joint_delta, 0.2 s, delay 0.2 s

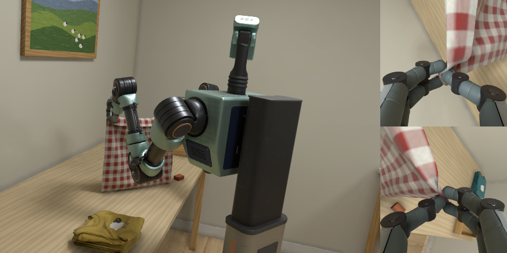R joints 33 -11 129 -8 -112 11, 575 -199 351, 77 5 -64, 63 -29 73, 0, tips 0 -6 142, 12 6 145, -12 6 144. L joints 35 -12 124 1 -111 -10, 591 152 353, 73 -22 -64, -63 13 -76, 0, tips 0 6 143, 12 -5 144, -12 -7 144. Torso joints 711. Base. Camera -729 905 646, 72 -66 -19, -65 -75 12

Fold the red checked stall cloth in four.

R521489448513493494500t500518489i500485493m500485493 L513496462432507527501t500482489i500514493m500514494 B500500500
